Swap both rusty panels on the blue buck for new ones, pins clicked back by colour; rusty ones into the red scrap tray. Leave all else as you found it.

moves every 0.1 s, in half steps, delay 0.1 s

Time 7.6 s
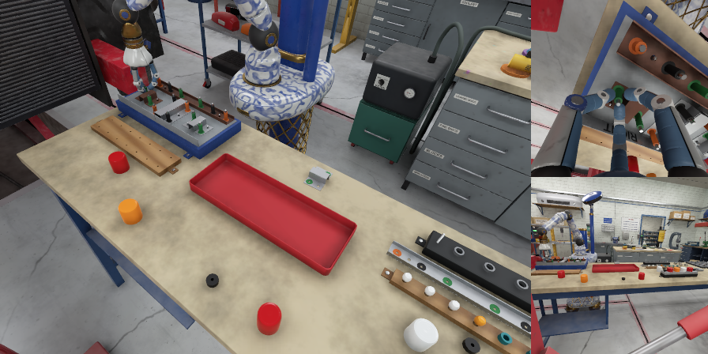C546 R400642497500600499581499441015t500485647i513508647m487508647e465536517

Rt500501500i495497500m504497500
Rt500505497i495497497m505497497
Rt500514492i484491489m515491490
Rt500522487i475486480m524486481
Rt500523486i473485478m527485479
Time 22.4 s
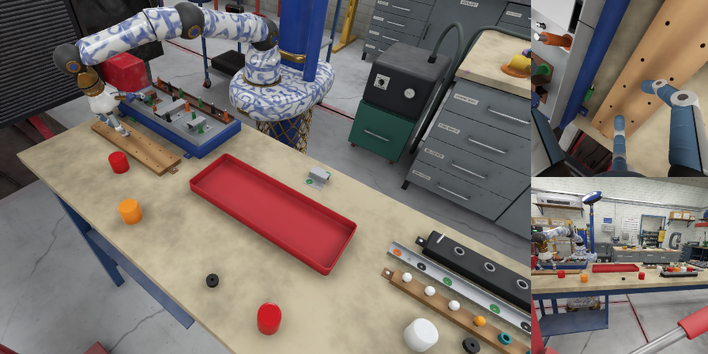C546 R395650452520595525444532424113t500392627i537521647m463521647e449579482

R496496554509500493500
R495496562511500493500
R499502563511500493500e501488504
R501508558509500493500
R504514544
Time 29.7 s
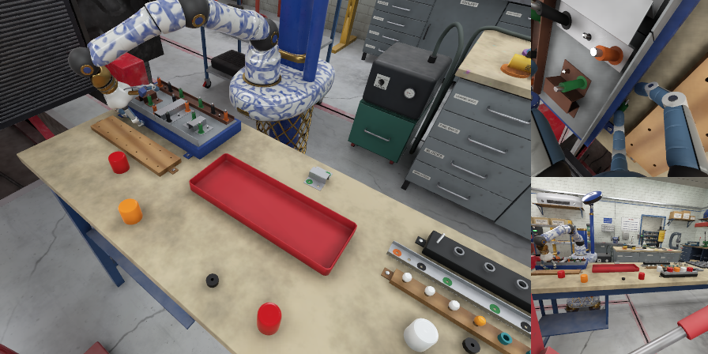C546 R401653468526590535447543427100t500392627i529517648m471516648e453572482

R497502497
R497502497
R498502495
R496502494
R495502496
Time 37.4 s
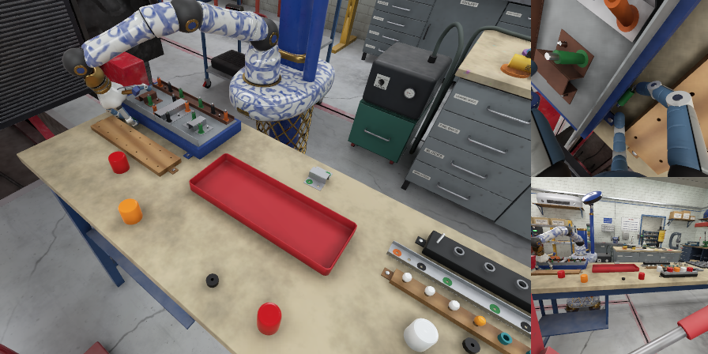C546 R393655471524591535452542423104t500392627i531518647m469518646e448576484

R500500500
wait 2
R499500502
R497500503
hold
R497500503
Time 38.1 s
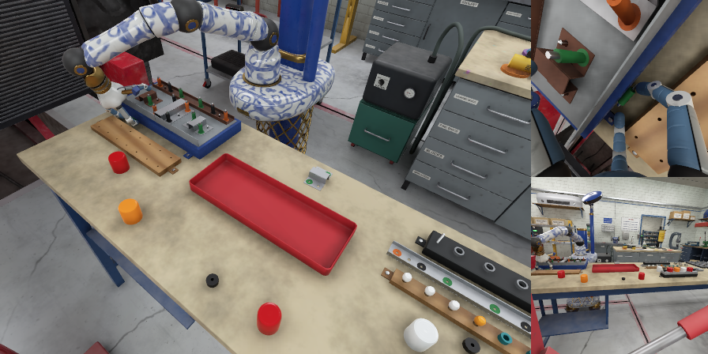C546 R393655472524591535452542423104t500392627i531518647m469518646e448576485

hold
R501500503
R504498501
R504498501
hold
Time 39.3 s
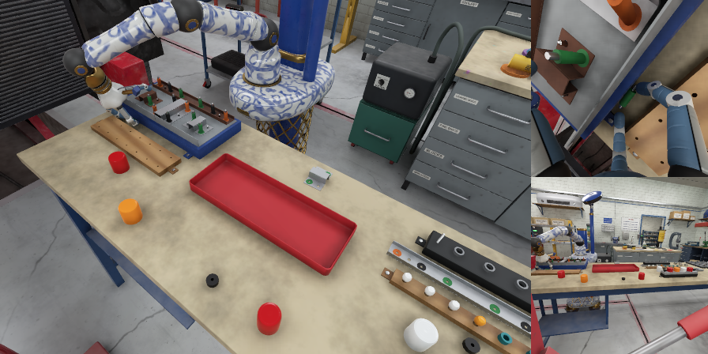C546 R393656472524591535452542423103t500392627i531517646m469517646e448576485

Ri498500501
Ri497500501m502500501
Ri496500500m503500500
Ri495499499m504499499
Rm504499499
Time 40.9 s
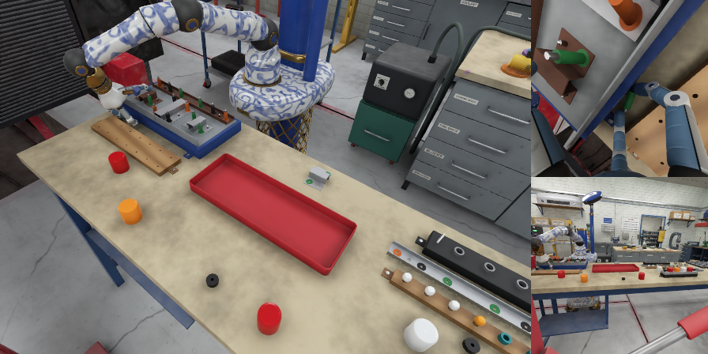C546 R393656472524591535453542423099t500392627i529516646m472516646e448576485

R500500500498494499500
R500500500
R501500498500498500500m500501501
hold
hold
R500500500m502500501
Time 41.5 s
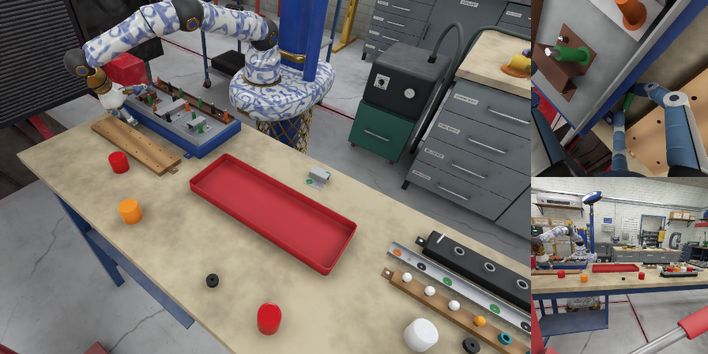C546 R393656472522591535456542421098t500392627i528516647m472515647e448575484

Rm503500501
hold
hold
Rm501501500
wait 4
R500500500502498501500
hold
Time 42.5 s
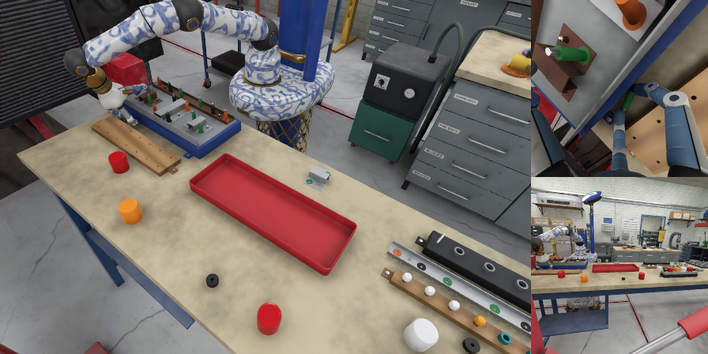C546 R393656472522591535456542421097t500392627i528516647m474515648e448575484

Rm501501500
hold
Rm502500500
hold
Rm503499500
hold
Ri500501500
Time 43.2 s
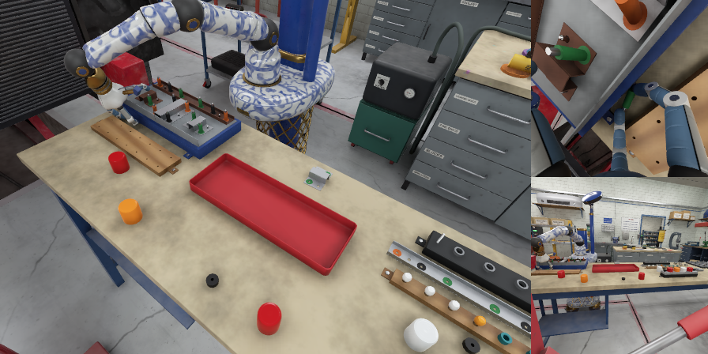C546 R393656472522591536456542421096t500392627i528516647m475514648e449575484

hold
Ri499501500
Rm501500500
Ri498500500
hold
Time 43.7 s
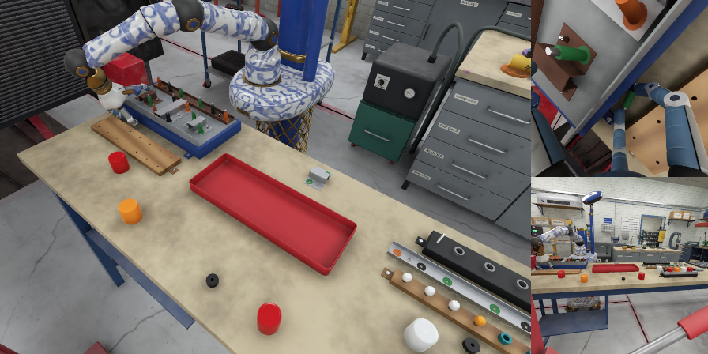C546 R393656472522591536456542421096t500392627i528516647m476514648e449575484

hold
hold
R500498500
R500496500
R498494499
R499492497t500501500i500499500
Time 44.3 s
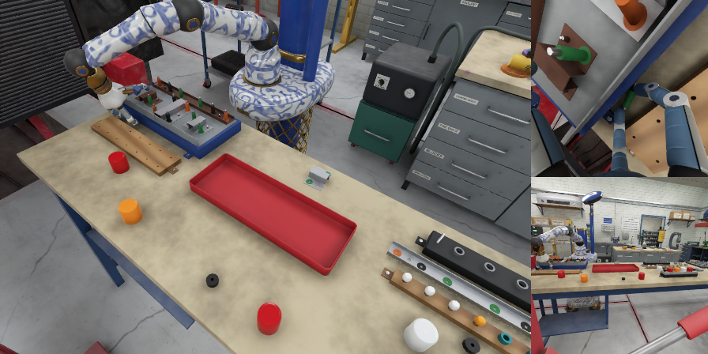C546 R393655472522591536456542421096t500392627i527517647m476514648e449575484

R499490497t500501500
R499488497t500499500
Rt500499500
hold
hold
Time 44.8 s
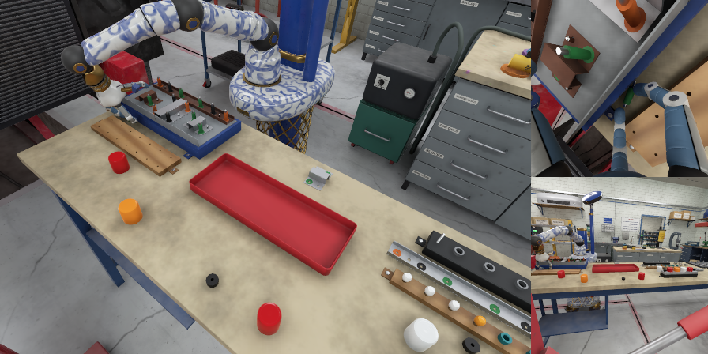C546 R393653471522591536456542421096t500392627i528516647m477514648e449575484

R500484500e508496496
R496468499497500503500
R486462491488504509500
R476466483481506512500
R469476479476506515500
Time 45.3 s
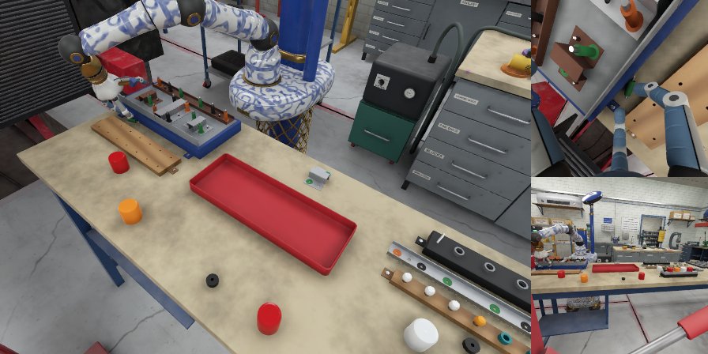C546 R390646469518594529452534419096t500392627i528515647m477514648e450570486

R468480476473506518500
R468482476473506518500
R468482476473506518500
R466482475473508518500
R467482478473508518500
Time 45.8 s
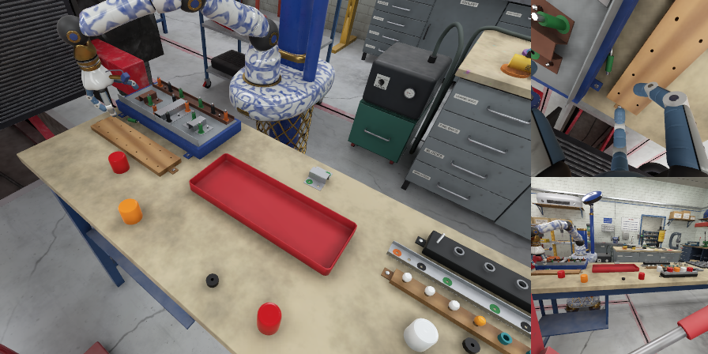C546 R381642462503600504444505417096t500392627i528515647m477514648e451562491

R473486480475506517500
R478488484478504514500
R483490488484502509500
R488494492489502507500
R493496495
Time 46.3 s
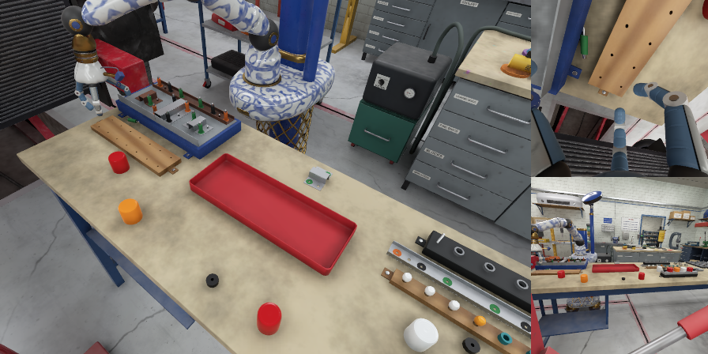C546 R375639457493599487442485420096t500392627i528515647m477514648e452557495

hold
hold
Ri500501500
Rt500504503i506504502m494504502
Rt500512510i520512504m479512504
Rt500519515i530517502m463521501
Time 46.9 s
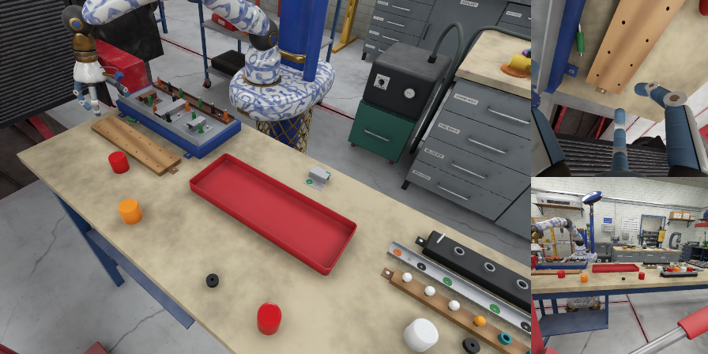C546 R375639457492599486441484420104t500396632i535520649m469518650e453557495

Rt500521514i535520498m462521497
Ri525515496m472516495
Rt500508504i514508496
Rm494503498
hold
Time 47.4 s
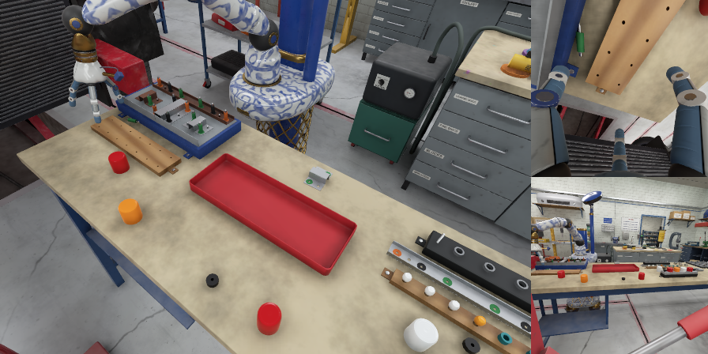C546 R375639457492599486441484420142t500418646i570540647m430541647e453557495

R500502500
R502520501
R503540503499500502500
R503554503
R501556503499500502500
R501546503499500502500
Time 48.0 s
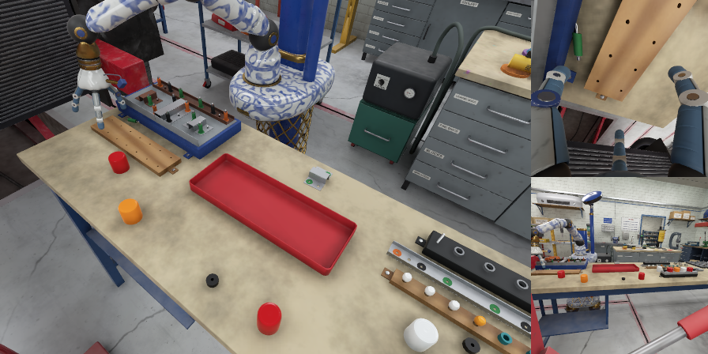C546 R375646457491599486442484421142t500418646i571541646m429541647e452559494

R504534501
R504516495
R502506488
R500500483499500502500
R498498482
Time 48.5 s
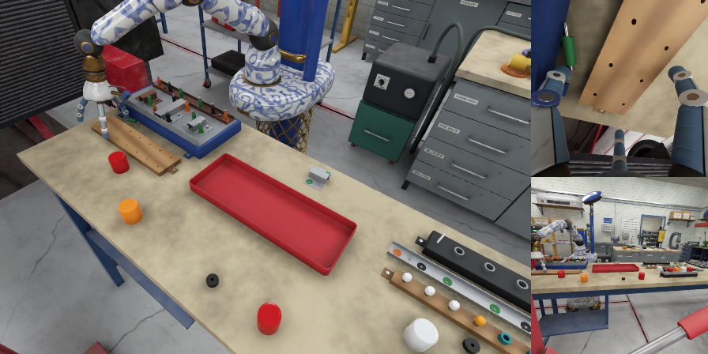C546 R376654456490599486442483421142t500418646i571541646m429541647e451561493

R496498482
R497500484
R507500498
R519498511
R526498511
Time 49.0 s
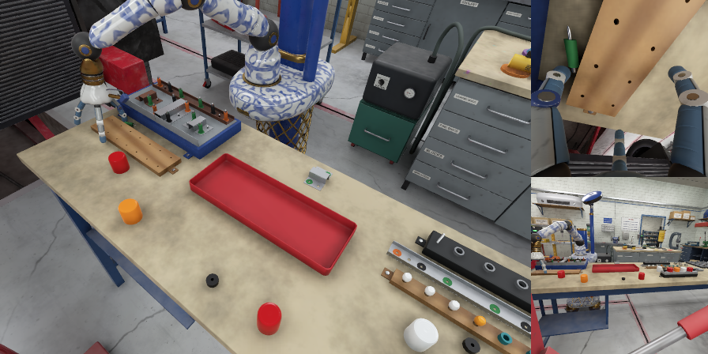C546 R376654453490598486442482421142t500418646i571541646m429541647e452561492

R527500501
R520498492
R515498488
R509498486
R510500484
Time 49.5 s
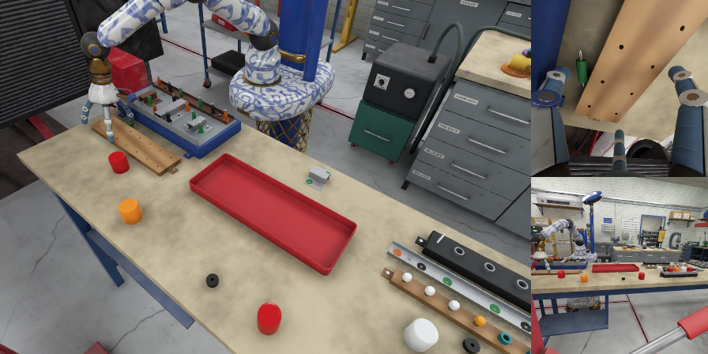C546 R382654452490598485442482421142t500418646i571541646m429541647e455558491

R508500484
R505500485
hold
hold
hold
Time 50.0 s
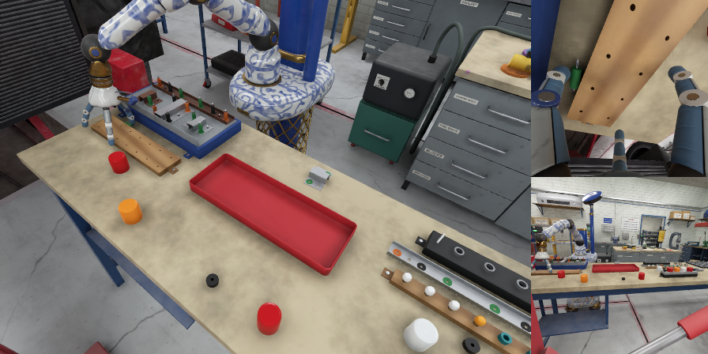C546 R383654449490598486442482421142t500418646i571541646m429541647e456559490

R501498498498500499500
R501498498497500501500
R501498498497500501500
R501498498497500501500e504498499
R498494506494500504500e507490505
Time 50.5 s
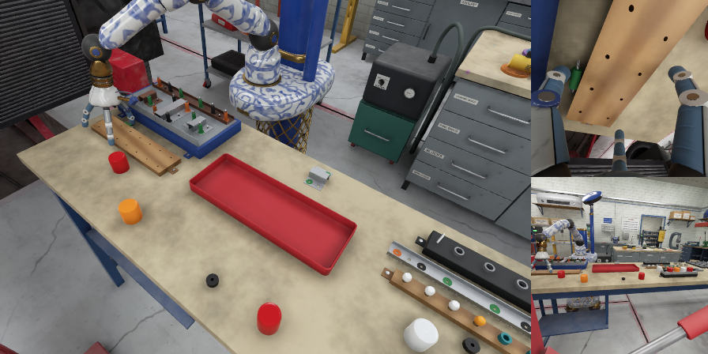C546 R383653448489598484442481421142t500418646i571541646m429541647e456558490

R495492515492500506500
R488490523488500509500
R481490525486500510500
R478488526486500510500
R477488524486500510500
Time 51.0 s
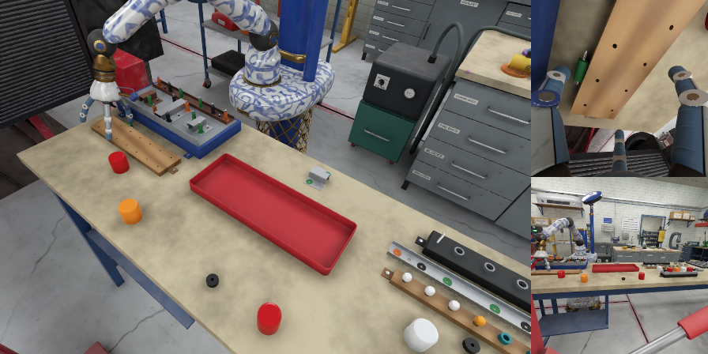C546 R380652452484596476443471423142t500418646i571541646m429541647e456554495

R480490516486500510500
R484492509488500509500
R489492502491500507500
R492492497491500507500
R496494499492500506500
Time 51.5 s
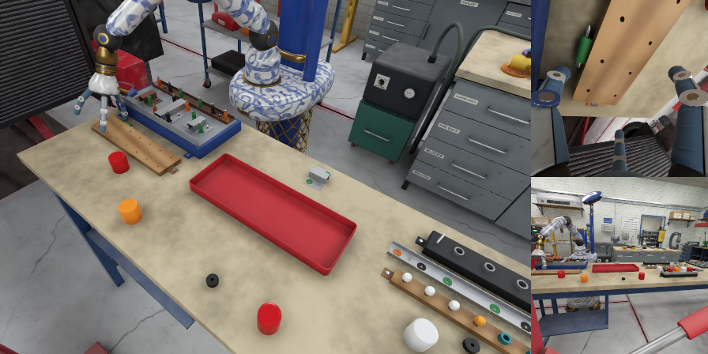C546 R375649455476591465446458427142t500418646i571541646m429541647e455550503

R501496496494500504500
R506498494497500503500
R510498489
R515498488
R520500486
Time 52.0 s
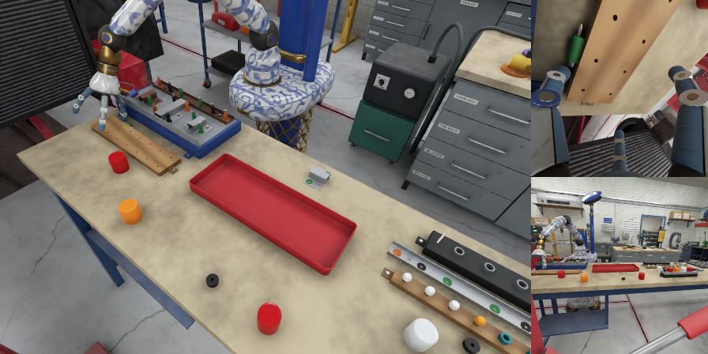C546 R376648453472588461448452429142t500418646i571541646m429541647e456548505

R528500480
R535498472
R545498467
R549498464
R549500462
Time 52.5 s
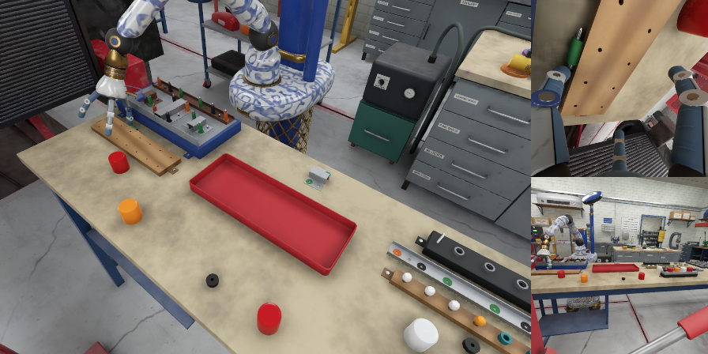C546 R385648447472588461448452429142t500418646i571541646m429541647e461545502

R549500462
R549498462
R551498463
R551498463
R551498465
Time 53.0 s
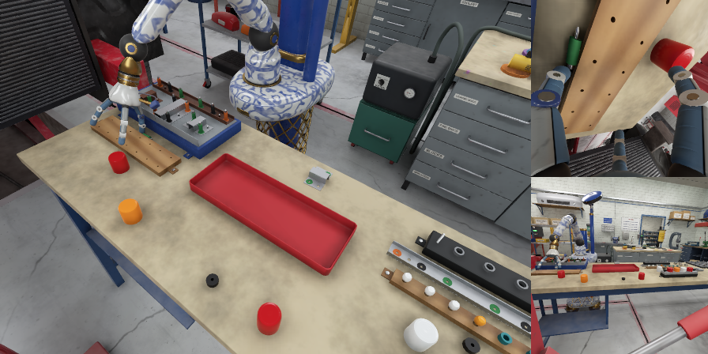C546 R399647437473588461448453429142t500418646i571541646m429541647e470543497

R549498462
R550500460
R549500462498500499500
R549498462
R544498467
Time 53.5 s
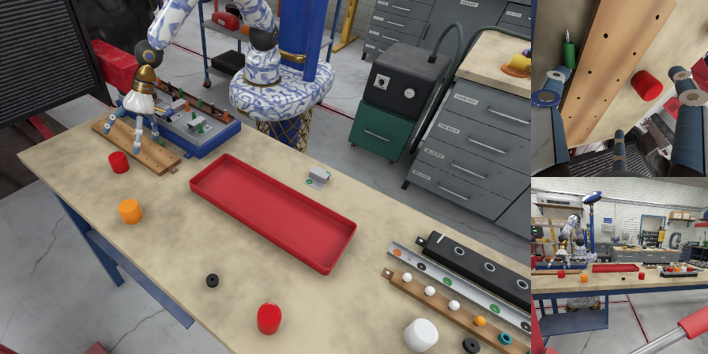C546 R411647428473588461447453429142t500418646i571541646m429541647e476542493

R538500471
R531500477
R520500484
R512500491t500500501
hold
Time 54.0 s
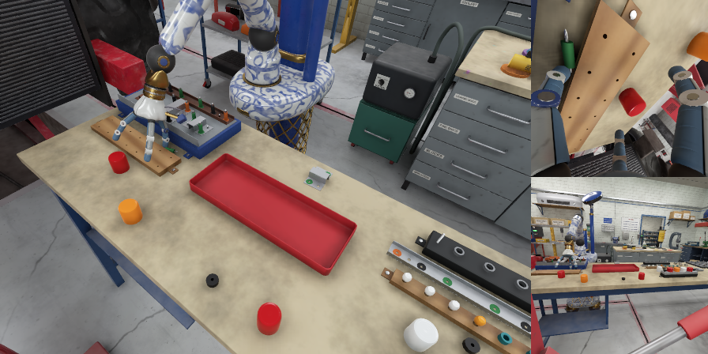C546 R421647421473588461447452429142t500418646i571541646m429541647e483542490

hold
Rt500501500
hold
hold
hold
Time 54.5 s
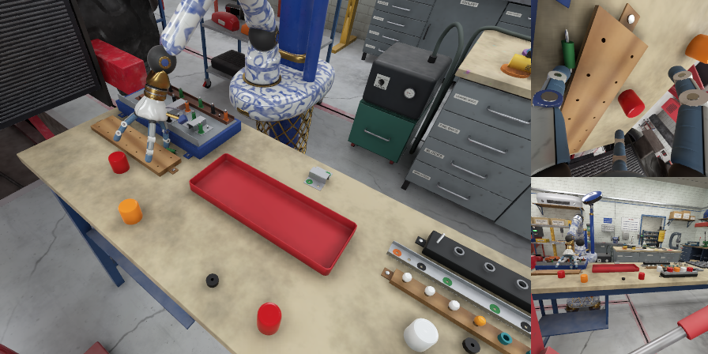C546 R421647421473588461447453429142t500418647i571541646m429541647e483542490

R504502506502500501500
R510506508504500499500
R520506505
R524504498
R524500492
